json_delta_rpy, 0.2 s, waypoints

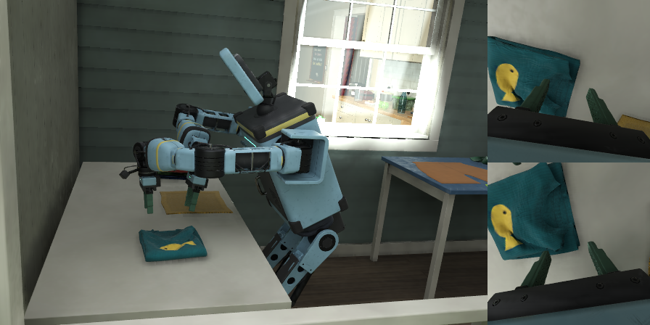R 406 93 907, 19 12 -97, 7 -99 -11, 66. L 559 108 908, -6 11 -99, 7 -99 -11, 66. Base. Camera 659 1689 1514, -26 -93 -26, -96 25 8

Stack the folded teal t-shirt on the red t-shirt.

{"right": {"position": {"x": 0.3, "y": 4.0, "z": -14.5}, "grip": 0.63}, "left": {"position": {"x": -1.0, "y": 3.4, "z": -15.5}, "rotation": {"roll": 0.1, "pitch": 0.0, "yaw": 0.0}, "grip": 0.63}}
